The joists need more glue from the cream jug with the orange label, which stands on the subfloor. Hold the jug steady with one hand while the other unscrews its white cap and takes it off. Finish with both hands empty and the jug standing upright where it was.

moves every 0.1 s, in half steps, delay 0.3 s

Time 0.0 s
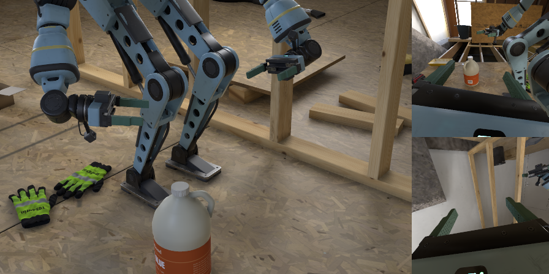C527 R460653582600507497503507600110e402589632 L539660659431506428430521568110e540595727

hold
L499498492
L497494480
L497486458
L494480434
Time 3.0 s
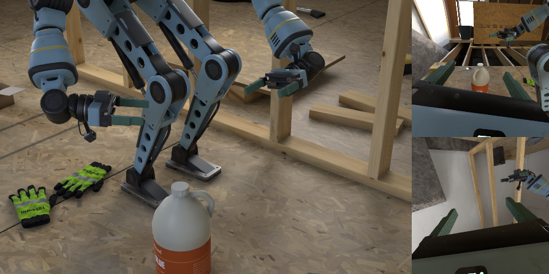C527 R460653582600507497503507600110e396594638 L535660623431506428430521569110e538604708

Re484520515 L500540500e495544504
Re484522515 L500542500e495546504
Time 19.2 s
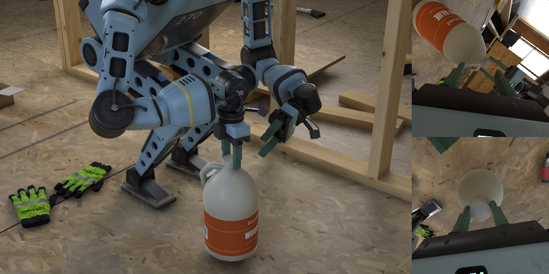C527 R514698593501600500554500416043e444644561 L534692609435534432503412453068e540667717

hold
hold
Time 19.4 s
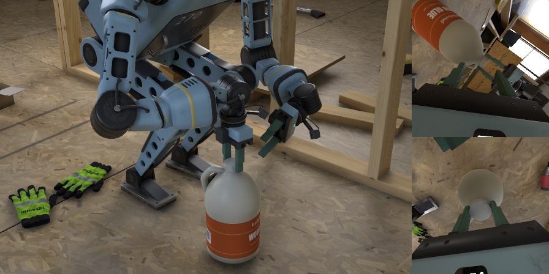C527 R514701593500600500555500416043e444645561 L534692609435534432503412453068e540667717

hold
R500494500
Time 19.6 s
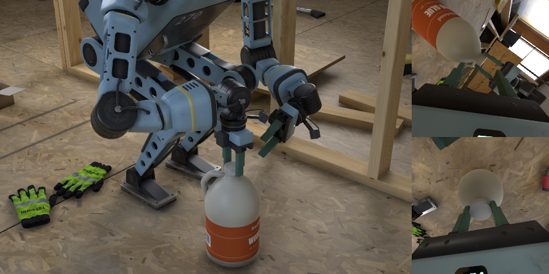C527 R515702593500600500554500416043e444645562 L534692609435534432503412453068e540667717

hold
hold
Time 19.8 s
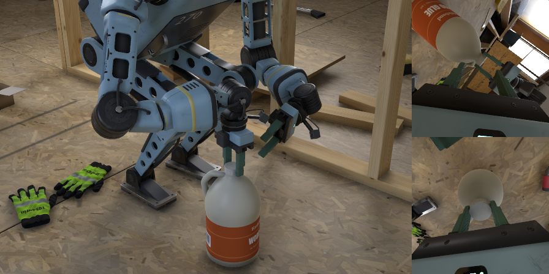C527 R514702593500600500554500416043e444645562 L534692609435534432503412453068e540667717

hold
hold
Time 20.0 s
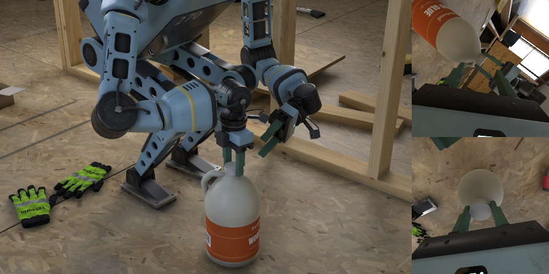C527 R514702593500600500554500416043e444645562 L534692609435534432503412453068e540667717

hold
hold
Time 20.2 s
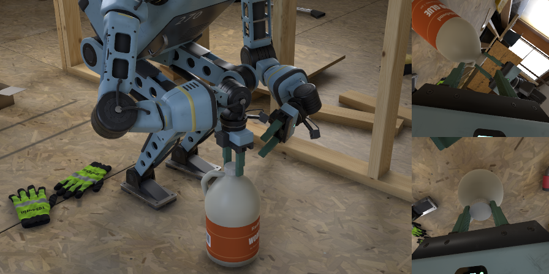C527 R514702593500600500554500416043e444645562 L534692609435534432503412453068e540667717

hold
R500500500500500500518
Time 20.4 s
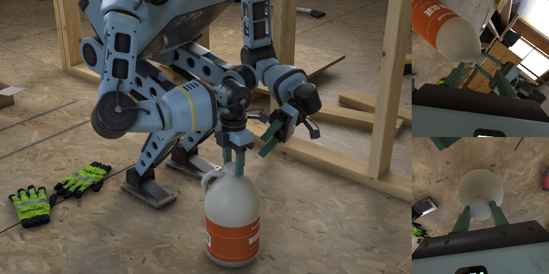C527 R514702593500600500554500416043e444645562 L534692609435534432503412453068e540667717

hold
hold
hold
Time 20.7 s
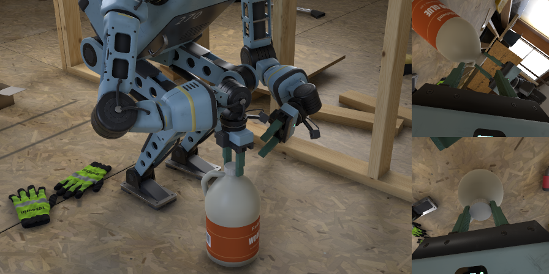C527 R515702593500600500554500416044e444645562 L534692609435534432503412453068e540667717

R497498500
R497492500
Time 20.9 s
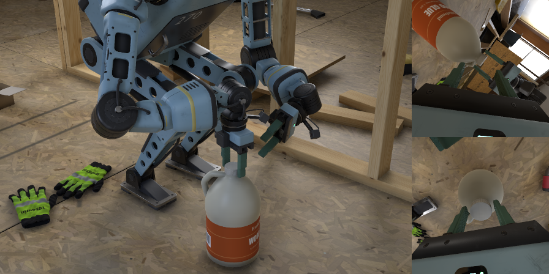C527 R515702593500600500554500416061e444645562 L534692609435534432503412453068e540667717

R497484500500500497500 L498498499501500498500
R494474501499506492500 L497498498502502491500
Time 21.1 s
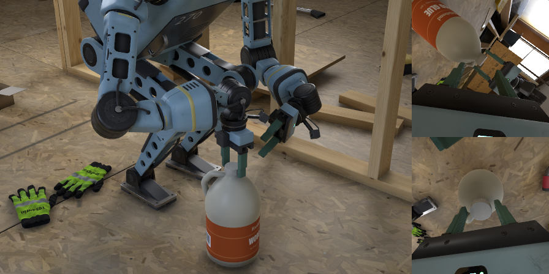C527 R514701593500600500554500416061e444645562 L534692609435534432503412453068e540667717

R488468503499514482500 L495498494503506482500
R476480505497526468500 L488498489509510467500
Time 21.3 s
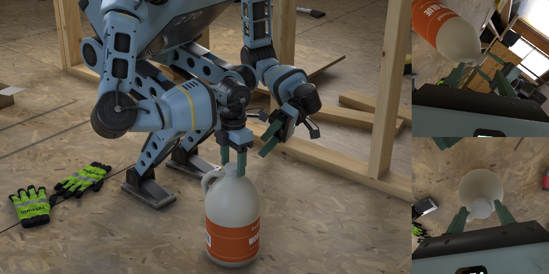C527 R514700593501600500554499416061e443644561 L534692609435535432503412452068e540667717

R468492506497534458486 L483496485513516452500
R464498508500538453500 L480492483516522442500e525498459
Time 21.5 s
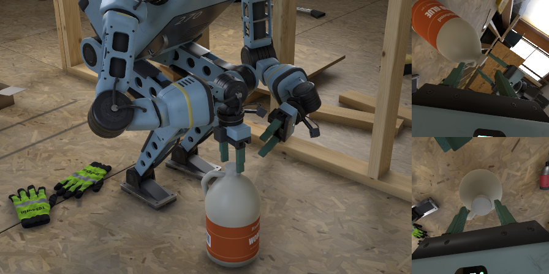C527 R513696593507600499550495413061e439643561 L533692608436539434496413451068e541667717

R464502508502538450500 L480490480518526436500e526496437
R464504508504536448500 L480488480523530435500e531492418
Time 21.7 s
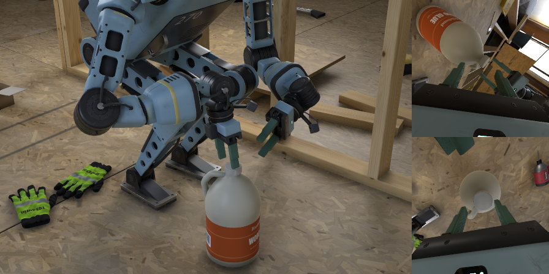C527 R510695593522597496537487408060e428641562 L531692607441553440479417448068e543667715

R464506508508534449500 L482490484526534437500e531484404
R465508507511530451500 L483488485526534445500e524478401
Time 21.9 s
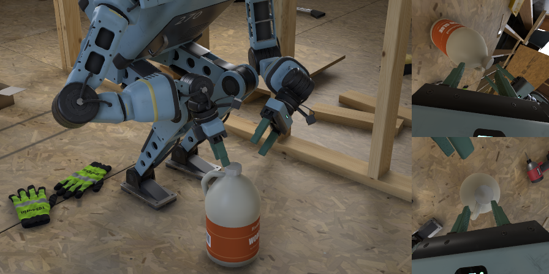C527 R506696594539592492521483404047e416637565 L529691605450570449455429446068e546666708

R467510508512526454500 L483486485526534452500e517472400
R470510507512522457500 L480486483529536457500e506464395
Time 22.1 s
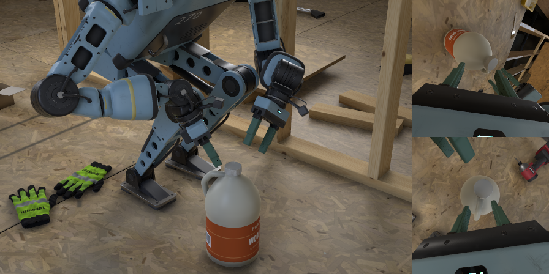C527 R502696595554583489505483402047e405632568 L527690603463585462434447447068e550665698

R472510507511518461500 L475484479533536459500e506450385
R476510505509514467500 L469488472529532464500e510438386
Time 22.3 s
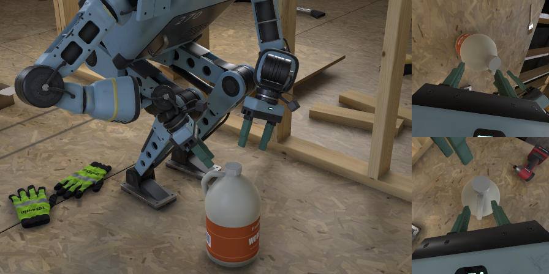C527 R498697596566573486493488401047e397628573 L525688602475594475419466452068e552662688

R482508504507510478500 L459500465521522475500e501440404
R490504503504506488500 L461512466511512488500e494452431
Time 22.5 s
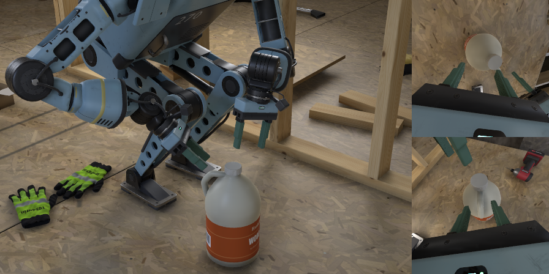C527 R494699597577562484484496401047e391626579 L522686599491599492408489463068e552657675

R497502500502504494500 L472516477504506495500e496472462
R500500500 L487514488e499488484
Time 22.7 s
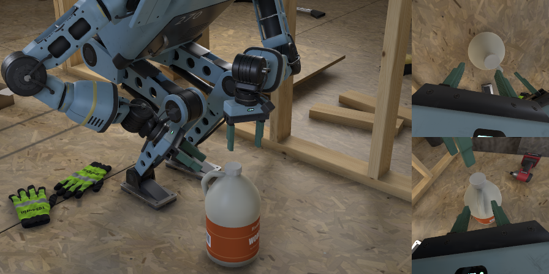C527 R493699597580557484481499402047e387626586 L518687596498600498405497469068e553650664

hold
hold
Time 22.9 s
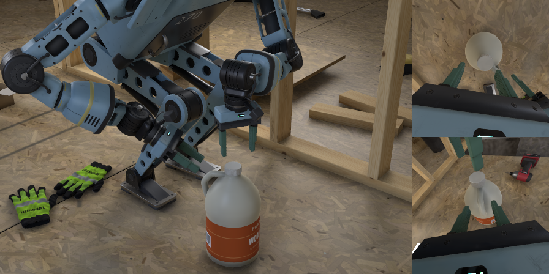C527 R493700597581556483480500402047e387626588 L515689593501600500404501471068e552646660

hold
R507504498500502500492 L500504500500500500496
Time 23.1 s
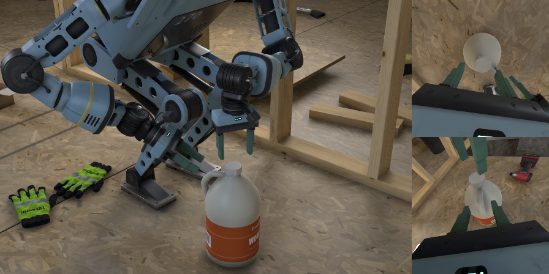C527 R492700597581555483479500402047e386626588 L514689592501600500404500471068e552646659

R517510497 L501508498
R529518494499504502500 L501514498
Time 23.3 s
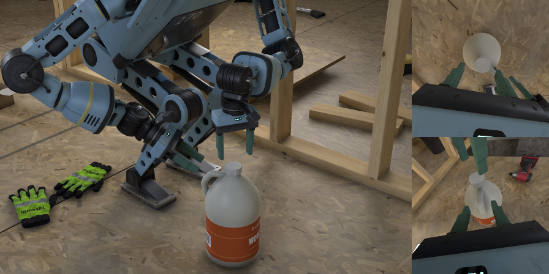C527 R493699597581555483479500402047e386626588 L514689592500600500404500471068e552646659

R538524493499506502500 L501520498
R539524491500506500500 L503522500
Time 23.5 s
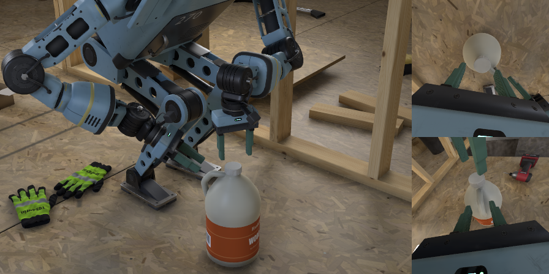C527 R494700597581555482478500402039e387628589 L515690592501600500404500471064e552646659

R534524491 L504520498
R525518493 L502514497
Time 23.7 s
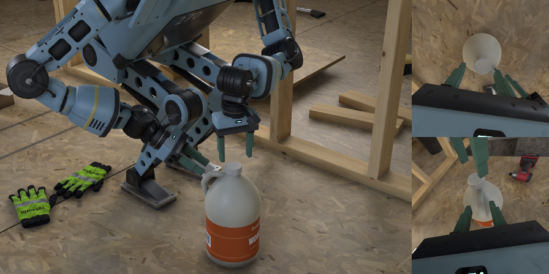C527 R498703596581556480476499403039e390633590 L515692592500600500404500471064e552646659

R515512496 L500508497
R507504498 L500504500
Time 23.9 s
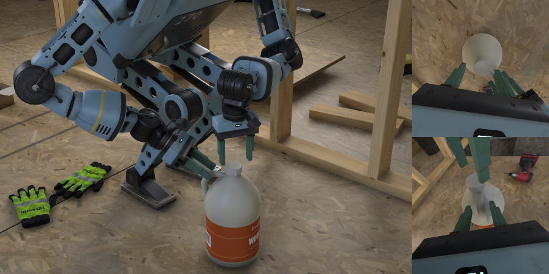C527 R502706595580556479475500403039e393637591 L515694592500600500404500471064e552647660

hold
R500500500
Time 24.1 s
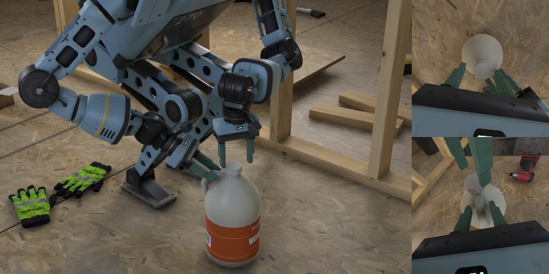C527 R504707595580556479475500403039e394638591 L515695592500600500404500471064e552647660

R500500500500500500460
hold
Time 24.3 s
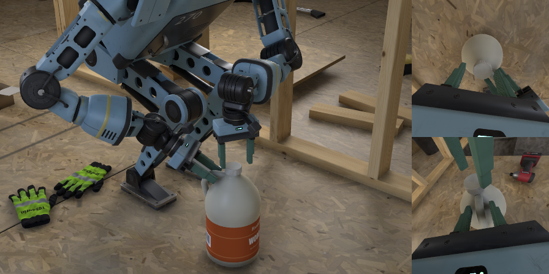C527 R504707595580556479475500403039e395638591 L515696592500600500404500471064e552647660

hold
hold
